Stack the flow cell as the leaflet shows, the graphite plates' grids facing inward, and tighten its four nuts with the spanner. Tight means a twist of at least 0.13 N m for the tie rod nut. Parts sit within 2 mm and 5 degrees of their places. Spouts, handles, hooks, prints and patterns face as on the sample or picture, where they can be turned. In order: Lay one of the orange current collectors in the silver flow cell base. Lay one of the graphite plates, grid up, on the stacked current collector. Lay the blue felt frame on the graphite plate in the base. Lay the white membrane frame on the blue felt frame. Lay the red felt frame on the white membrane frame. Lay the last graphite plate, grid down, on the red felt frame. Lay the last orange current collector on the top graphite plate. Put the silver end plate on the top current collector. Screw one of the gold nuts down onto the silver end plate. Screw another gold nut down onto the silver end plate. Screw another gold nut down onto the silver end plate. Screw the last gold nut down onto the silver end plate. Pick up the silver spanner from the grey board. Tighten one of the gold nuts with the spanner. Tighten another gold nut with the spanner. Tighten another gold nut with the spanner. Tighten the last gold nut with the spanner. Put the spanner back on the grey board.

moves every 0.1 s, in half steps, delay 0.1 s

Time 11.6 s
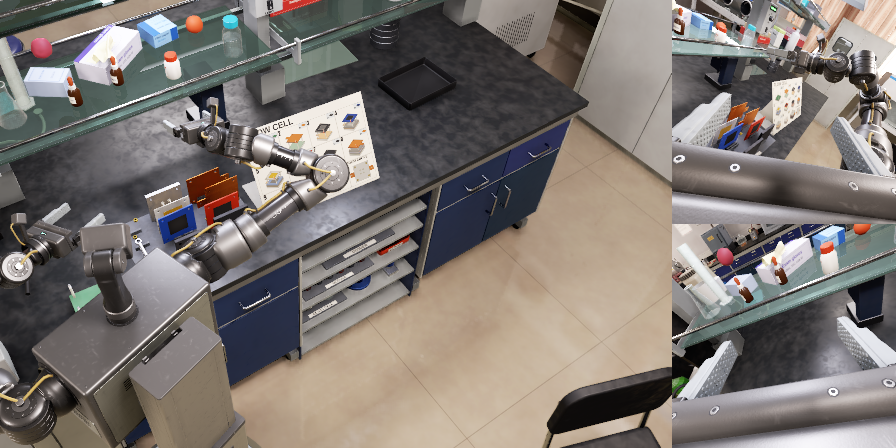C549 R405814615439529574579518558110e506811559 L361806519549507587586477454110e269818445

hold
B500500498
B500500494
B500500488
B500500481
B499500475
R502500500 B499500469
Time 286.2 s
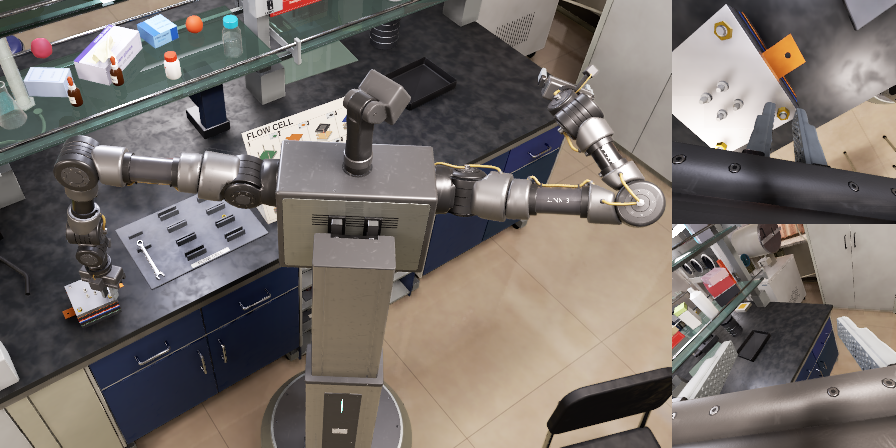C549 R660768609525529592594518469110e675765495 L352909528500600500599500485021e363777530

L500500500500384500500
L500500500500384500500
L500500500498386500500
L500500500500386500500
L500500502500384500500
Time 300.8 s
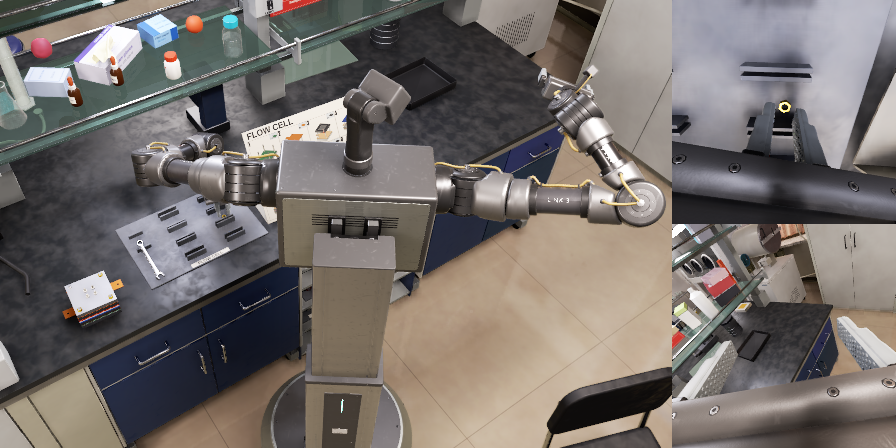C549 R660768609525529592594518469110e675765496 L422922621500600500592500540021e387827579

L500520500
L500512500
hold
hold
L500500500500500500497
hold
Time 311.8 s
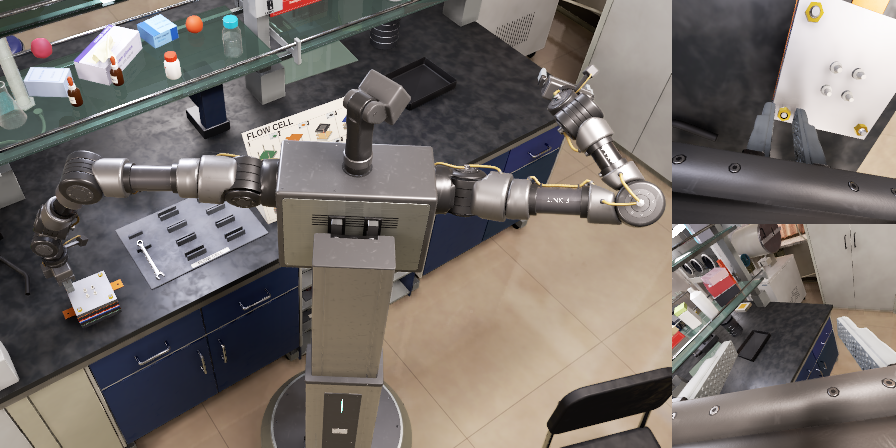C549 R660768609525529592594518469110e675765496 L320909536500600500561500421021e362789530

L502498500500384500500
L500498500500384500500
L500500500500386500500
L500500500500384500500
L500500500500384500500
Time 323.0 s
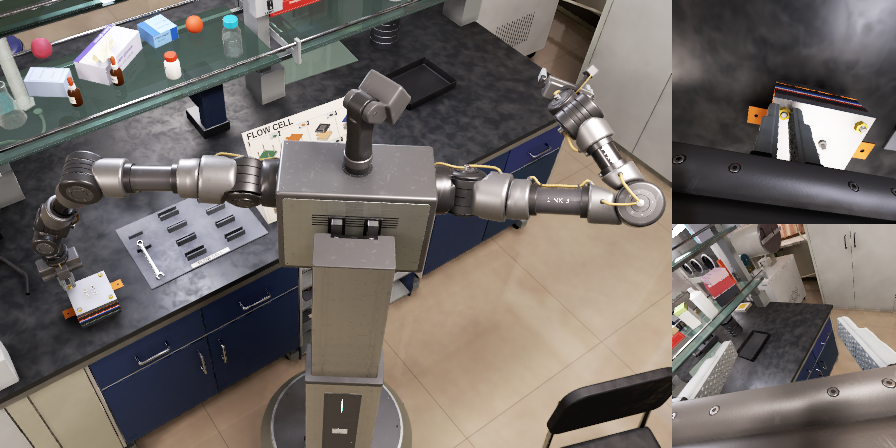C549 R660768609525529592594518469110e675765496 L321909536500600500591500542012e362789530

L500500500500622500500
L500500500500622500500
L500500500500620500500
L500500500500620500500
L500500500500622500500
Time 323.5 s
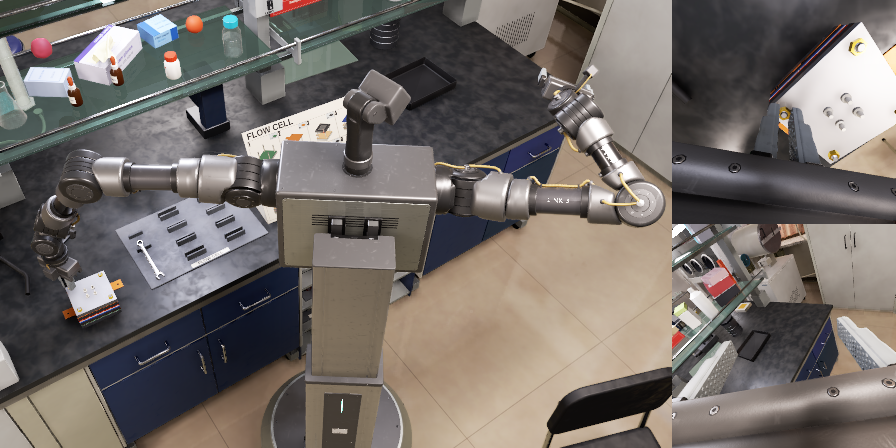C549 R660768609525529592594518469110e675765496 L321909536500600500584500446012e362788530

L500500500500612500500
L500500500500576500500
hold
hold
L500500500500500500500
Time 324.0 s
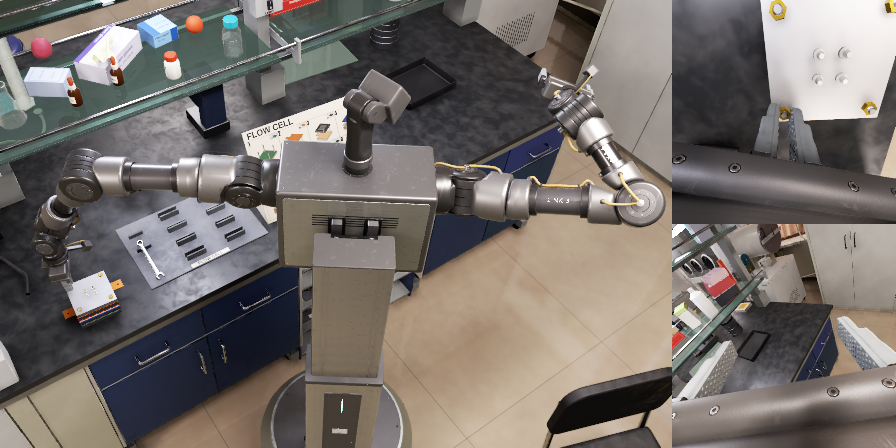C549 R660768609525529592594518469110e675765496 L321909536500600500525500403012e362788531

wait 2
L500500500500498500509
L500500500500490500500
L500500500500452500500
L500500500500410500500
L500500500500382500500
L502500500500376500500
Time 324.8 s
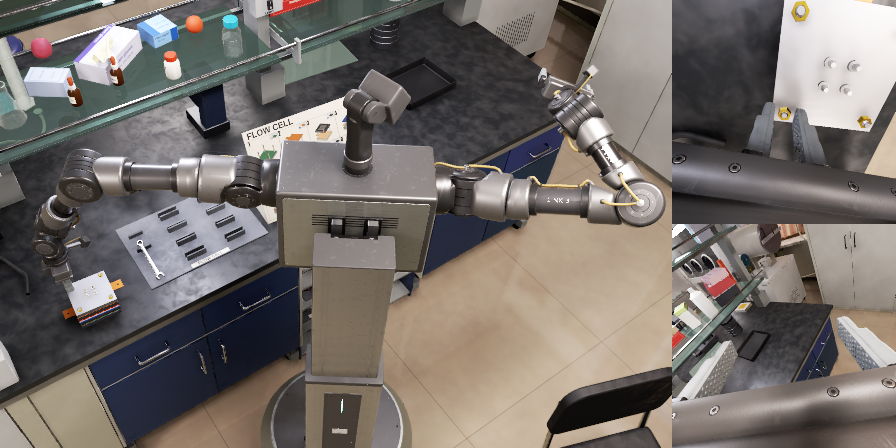C549 R660768609525529592594518469110e675765496 L321909536500600500552500415021e362788531

L500500500500376500500
L500500500500376500500
L500500500500374500500
L500500500500376500500
L500500500500374500500
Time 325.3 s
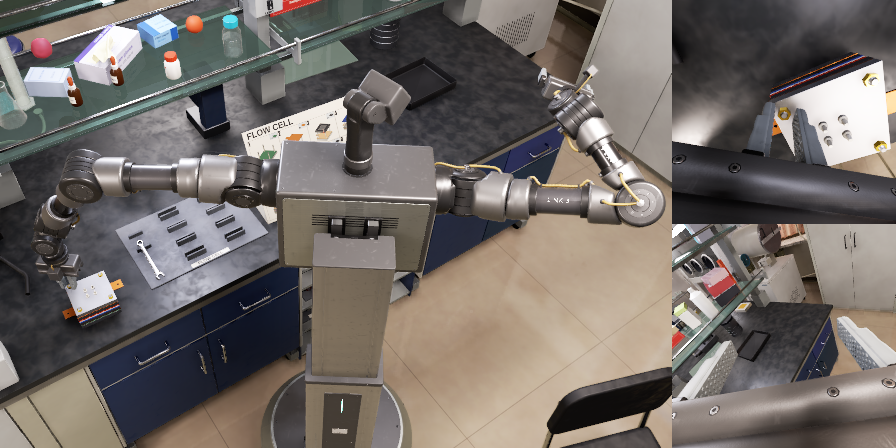C549 R660768609525529592594518469110e675765496 L321909536500600500600500501021e362789531

L500500500500374500500
L502500500500374500500
L500500500500374500500
L500500500500374500500
L500500500500376500500
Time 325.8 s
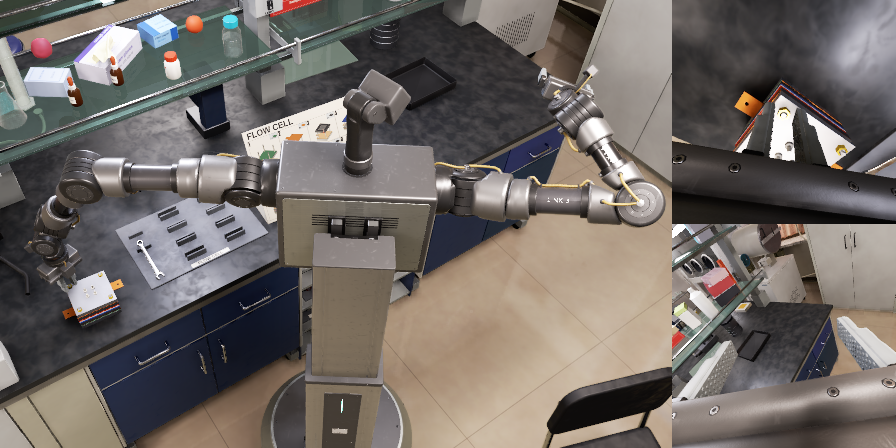C549 R660768609525529592594518469110e675765496 L321909536500600500548500587021e362789530

L500500500500376500500
L500498500500376500500
L500498500500374500500
L500500498500374500500
L500500500500374500500
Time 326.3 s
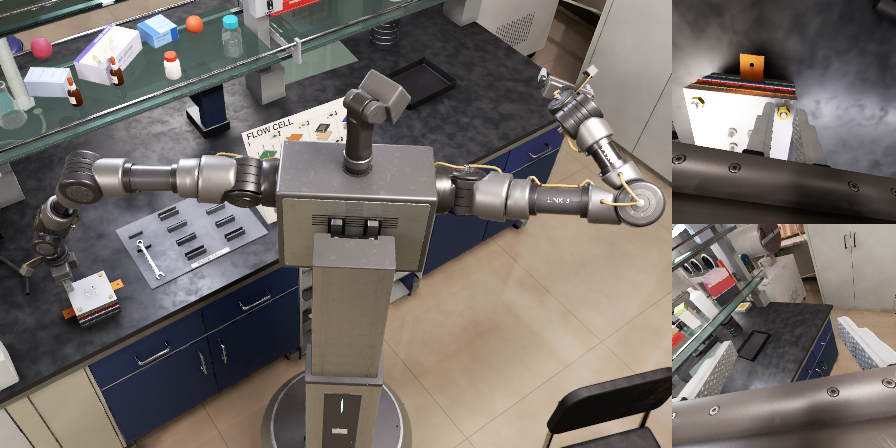C549 R660768609525529592594518469110e675765496 L321909536500600500449500586021e362789530

L500500500500376500500
Re500500500 L500500500500374500500e500502490
L500500500500376500500
L500500502500376498500
L500500498500380498497
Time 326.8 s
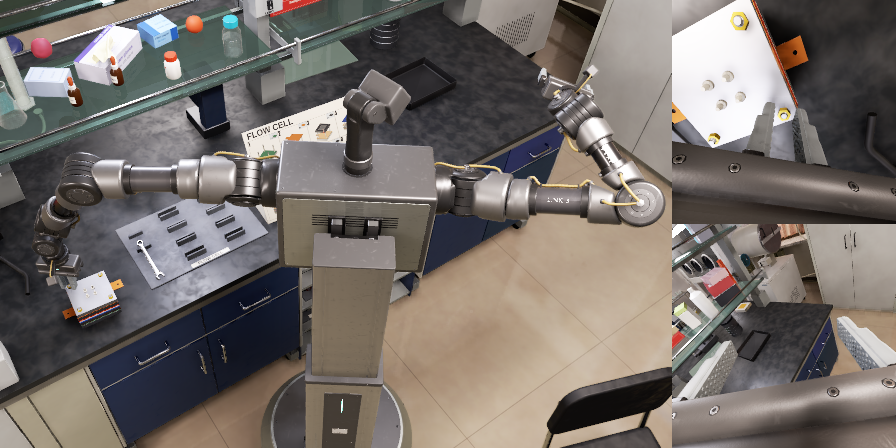C549 R660768609525529592594518469110e675765496 L321909536499600500400499498021e362789528

L500500500500400500500
L500500500500426500500
L500500500500458500497
L500500500500490500500
L502500502500542500497
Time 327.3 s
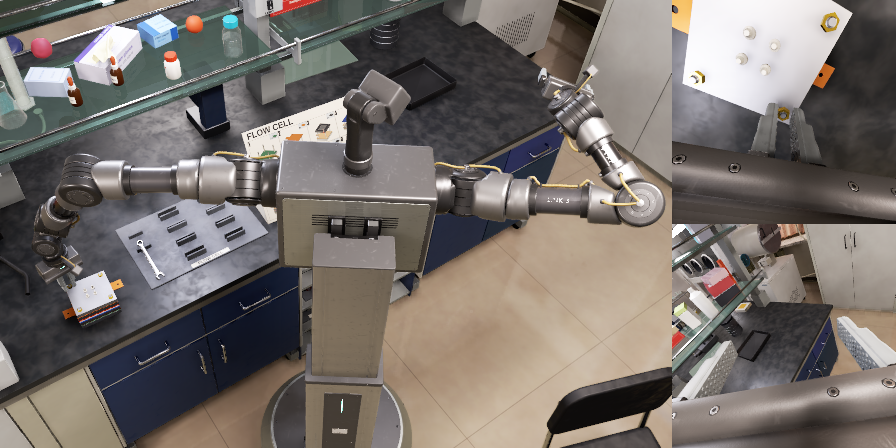C549 R660768609525529592594518469110e675765496 L321909536500600500428500431015e362789528

L500500500500586500500
L500500500500614500497
L500500500500620500500
L500500500500620500500
L500500500500620500496
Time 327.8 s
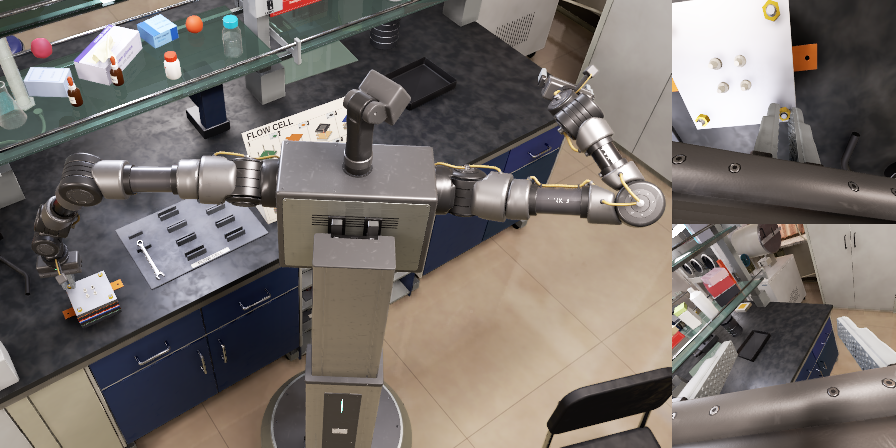C549 R660768609525529592594518469110e675765496 L321909536500600500401500489012e362789529

L500500500500622500508
L500500500500622500500
L500500500500622500500
L500500500500620500500
L500500500500620500500
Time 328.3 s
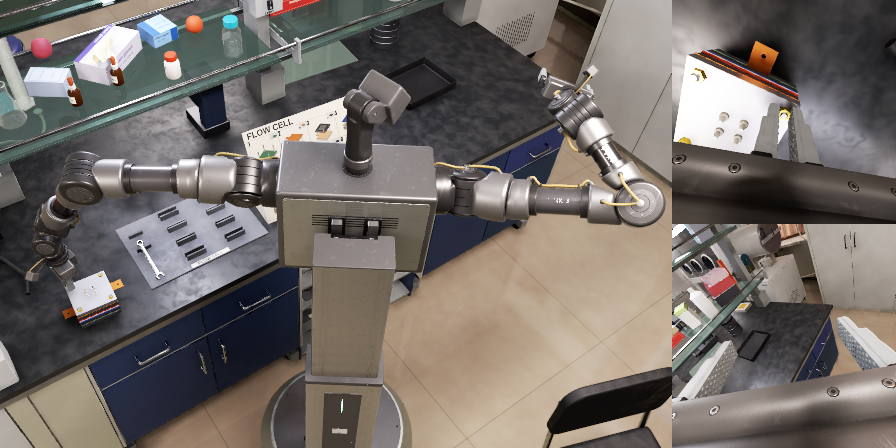C549 R660768609525529592594518469110e675765496 L321909536500600500438500579012e362789530

L500500500500622500500
L500500500502622500500
L500500500502620500500
L500500500500622500500
L500500500500620500500
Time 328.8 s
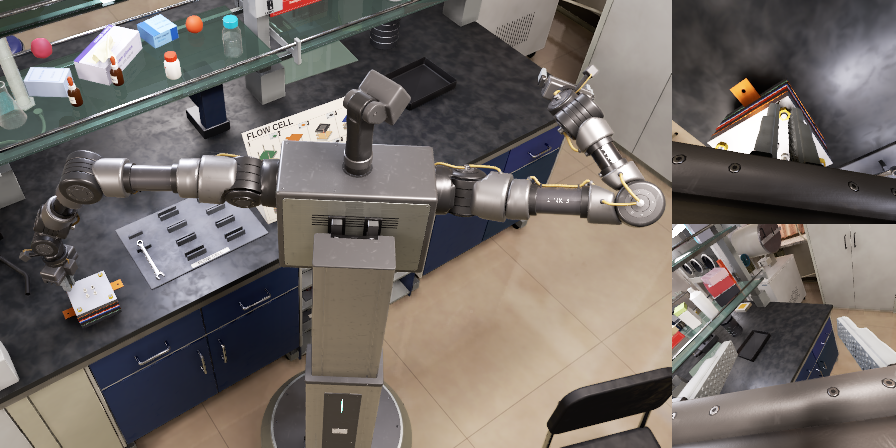C549 R660768609525529592594518469110e675765496 L321909536500600500534500594012e362789530

L500500500500622500500
L500500500500620500500
L500500500500620500500
L500500500502620500500
L500500500502622500500
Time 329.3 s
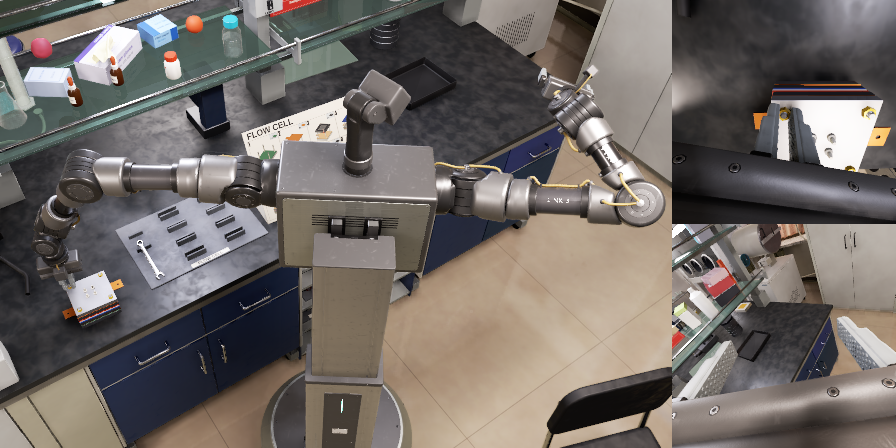C549 R660768609525529592594518469110e675765496 L321909536500600499598500521012e362789531

L500500500500620500500
L500500500500620500500
L500500500500622500500
L500500500500622500500
L500500500500614500500
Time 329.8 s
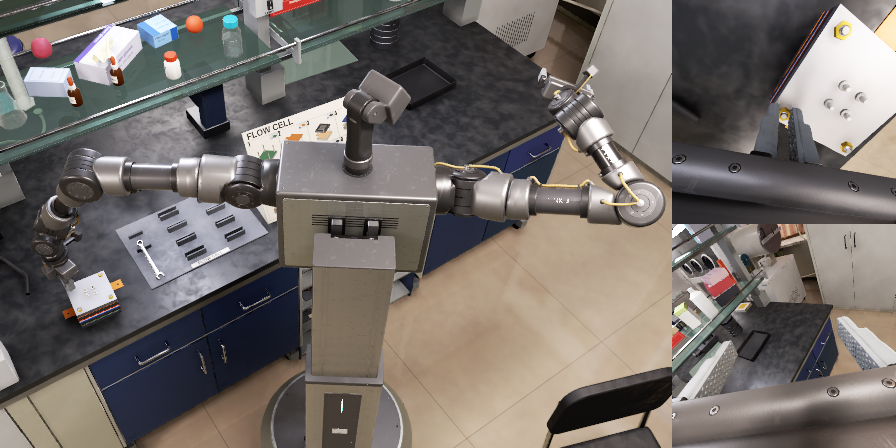C549 R660768609525529592594518469110e675765496 L321909536500600500570500428012e362789532

L500500500500576500500
L500500500500532500500
L500500500500506500500
hold
hold
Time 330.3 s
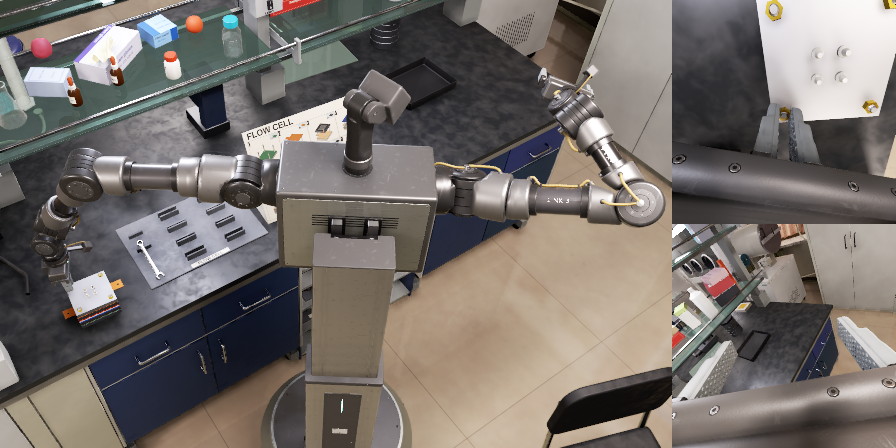C549 R660768609525529592594518469110e675765496 L321909536500600500523500403012e362789532

L500500500500500500510
L500500500500490500509
L500500500500452500500
L500500500500408500500
L500500500500382500500
L500500500500374500500
L500500500500374500500
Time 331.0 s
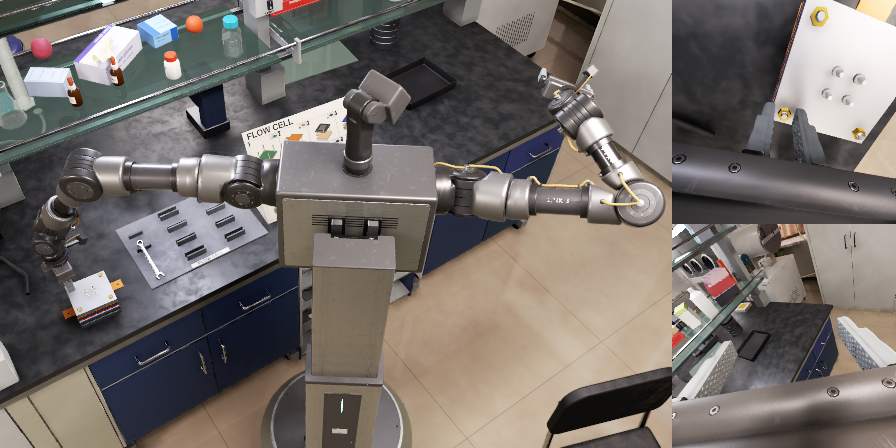C549 R660768609525529592594518469110e675765496 L321909536500600500566500425021e362789532

L502500500500376500500
L502500500500376500500
L500498500500374500500
L498498498500374500500
L498500500500376500500
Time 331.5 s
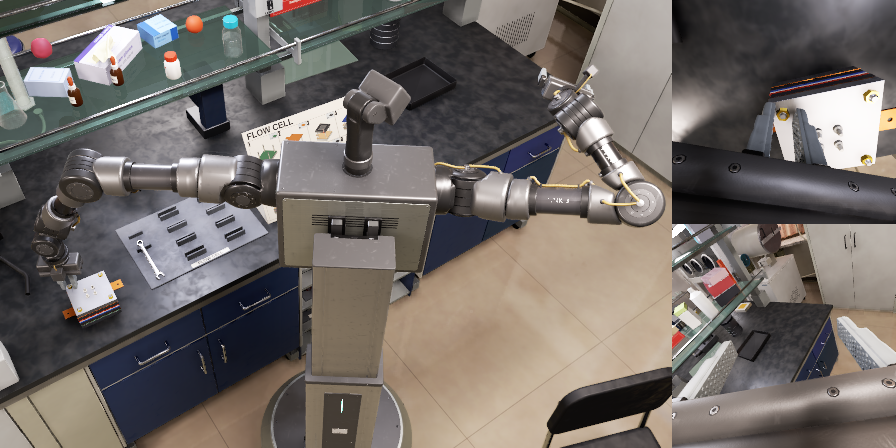C549 R660768609525529592594518469110e675765496 L321909536500600500598500520021e362789531

L500500500500376500500
L502500500500374500500
L502500500500374500500
L500500500500374500500
L500500500500374500500
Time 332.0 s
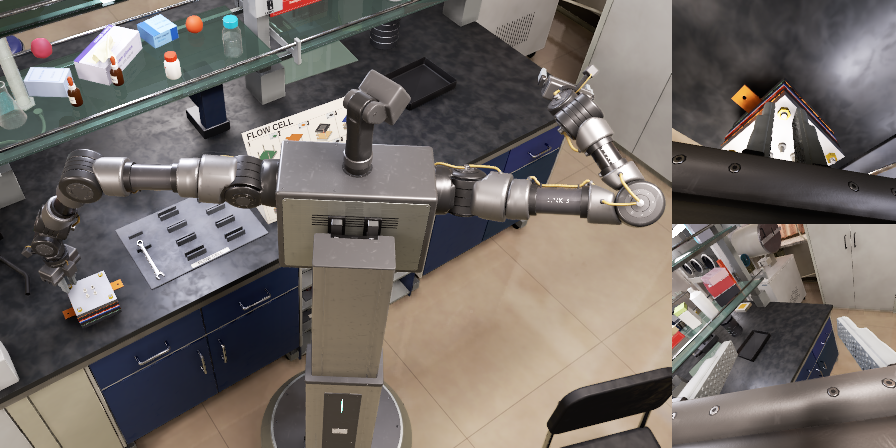C549 R660768609525529592594518469110e675765496 L321909536500600500532500595021e362789531

L500500500500374500500
L500500500500374500500
L498498500500376500500
L500498500500376498500
L500500500500374498500
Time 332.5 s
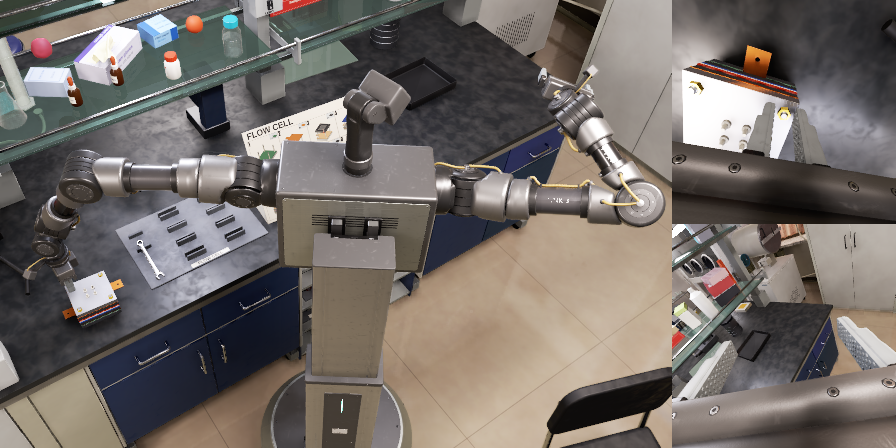C549 R660768609525529592594518469110e675765496 L321909536500600500434499575021e362789531

L500500500500374500500
L500500500500376500500
L500500500500376500500
L500500500500378500497
L500500500500400500500
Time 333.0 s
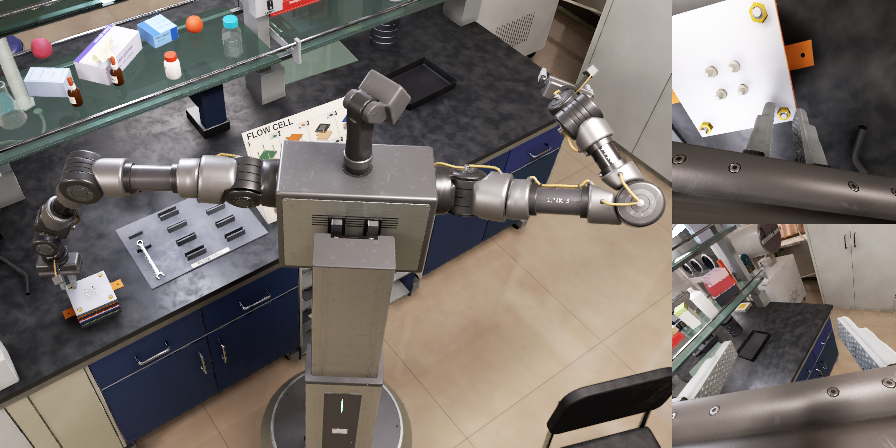C549 R660768609525529592594518469110e675765496 L321909536500600500402500480021e362789530

L500500500500424500496
L500500500500456500497
L502500500500488500500
L502500500500542500497
L500500500500588500500
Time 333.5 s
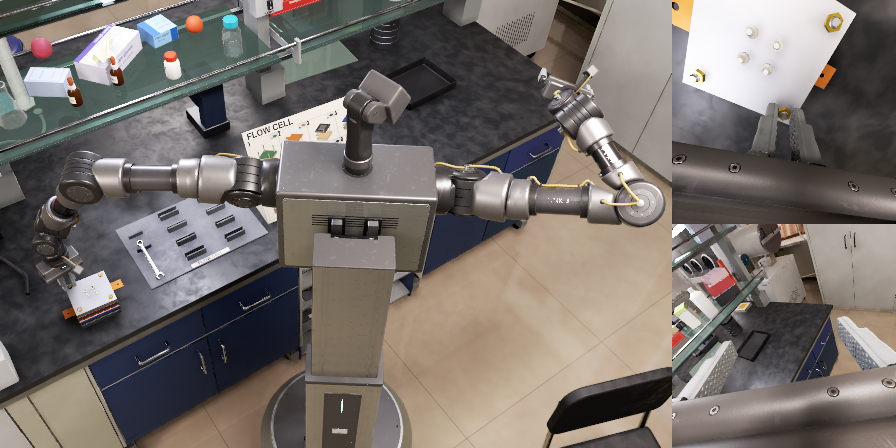C549 R660768609525529592594518469110e675765496 L321909536500600500427500432015e362789530

L500500500500614500497
L500500500500620500500
L500500500500622500500
L500500500500622500500
L500500500500622500500
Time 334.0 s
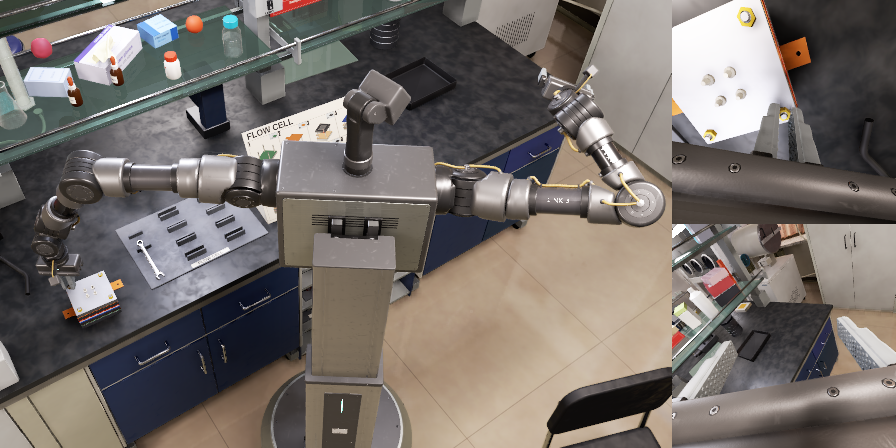C549 R660768609525529592594518469110e675765496 L321909536500600500401500511012e362789530

L500500500500622500500
L500500500500620500500
L500500500500620500500
L500500500500620500500
L500500500500620500500
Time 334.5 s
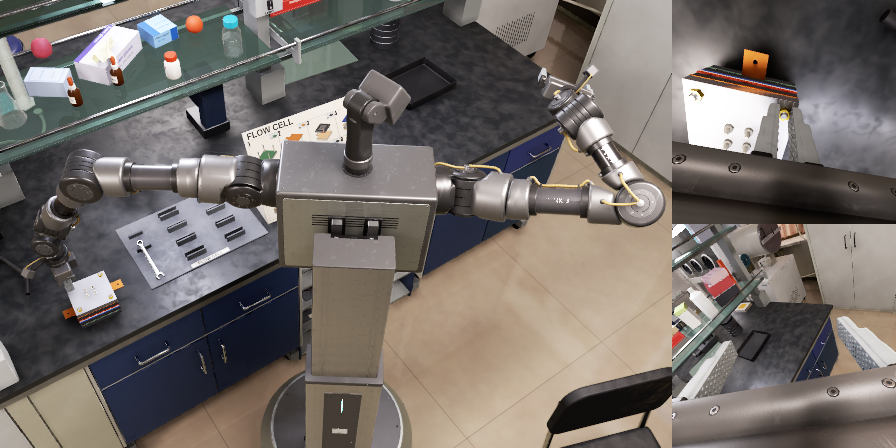C549 R660768609525529592594518469110e675765496 L321909536500600500457500590012e362789531

L500500500500622502500
L500500500500622502500
Re500500500 L500500500500622500500e499500494
L500500500500622500500
L500500500500622500500
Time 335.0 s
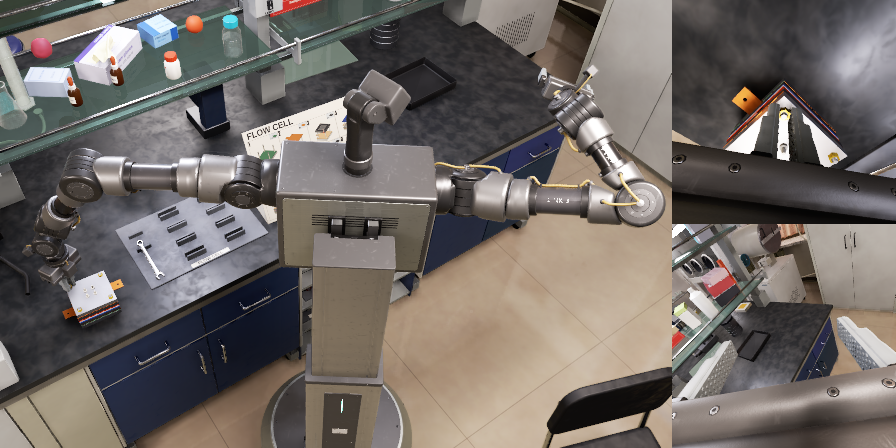C549 R660768609525529592594518469110e675765496 L321909536500600500554501584012e362789531

L500500500500622500500
L500500500500622500500
L500500500500620500500
L500500500500620500500
L500500500500620500500
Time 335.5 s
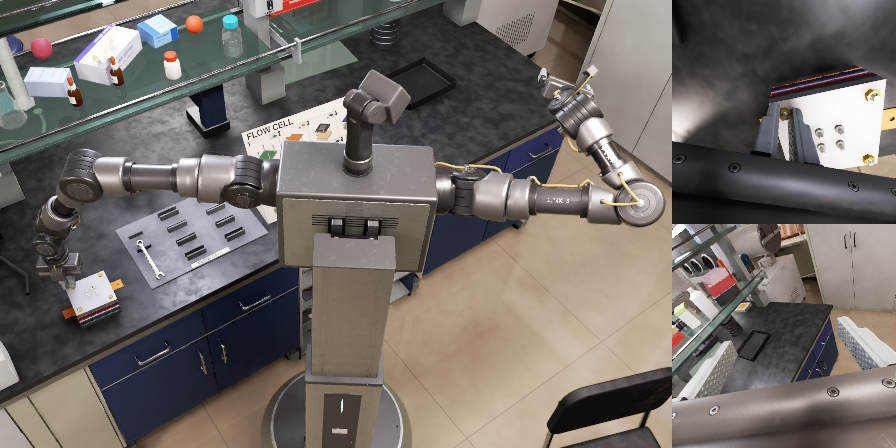C549 R660768609525529592594518469110e675765496 L321910536500600500600500498012e362789531

L500500500500620500500
L500500500500622500500
L500500500500620500500
L500500500500614500500
L500500500500576500500
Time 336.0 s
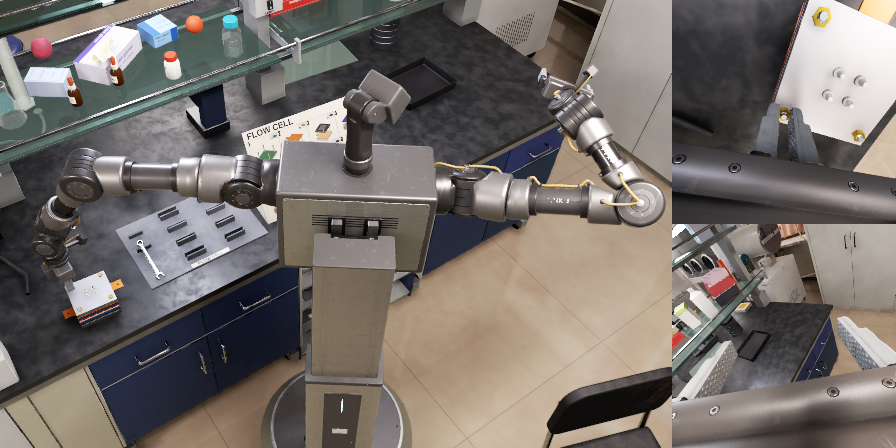C549 R660768609525529592594518469110e675765496 L321910536500600500552500414011e362789532

hold
hold
L500500500500500500500
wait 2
L500500500500498500509
L500500500500490500500
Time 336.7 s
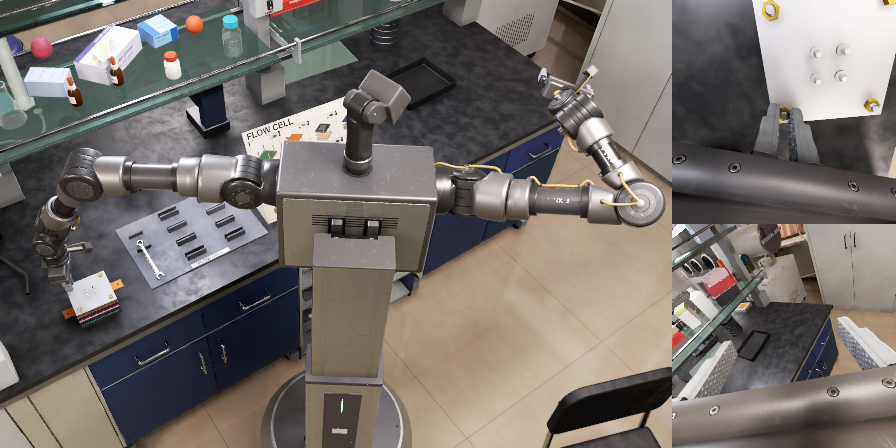C549 R660768609525529592594518469110e675765496 L321910536500600500520500402011e362789532

L500500500500456500500
L500500500500416498500
L500500500500392498500
L500500500500384500500
L502500500500384500500
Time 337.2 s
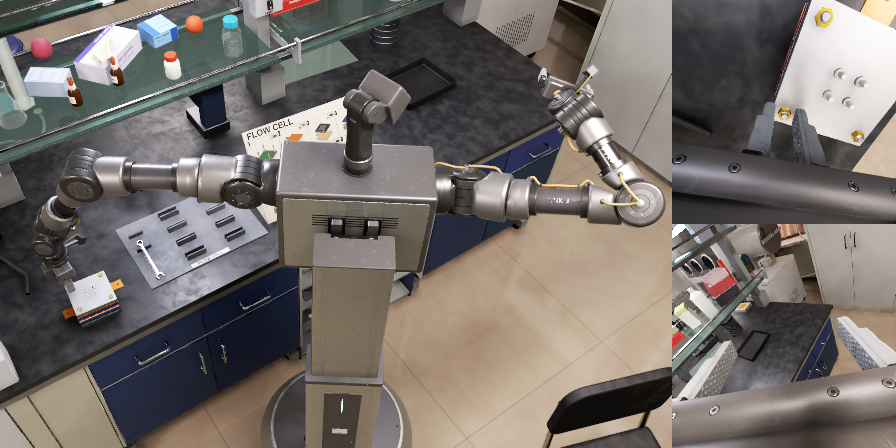C549 R660768609525529592594518469110e675765496 L321910536500600500569500427021e362789532

L502500500500384500500
L500500500500384500500
L500500500500386500500
L500500500500384500500
L500500500500384500500
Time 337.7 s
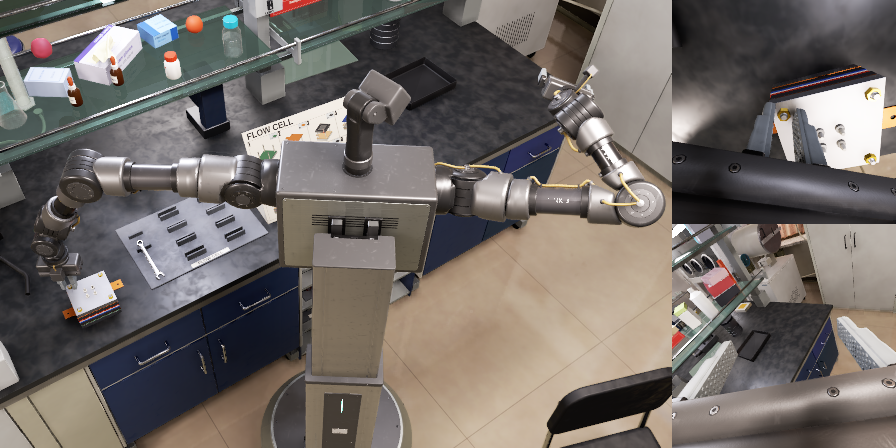C549 R660768609525529592594518469110e675765496 L321910536500600500599500515020e362789532

L500498500500384500500
L500498500500384500500
L500500500500384500500
L500500500500384500500
L500500498500384498500
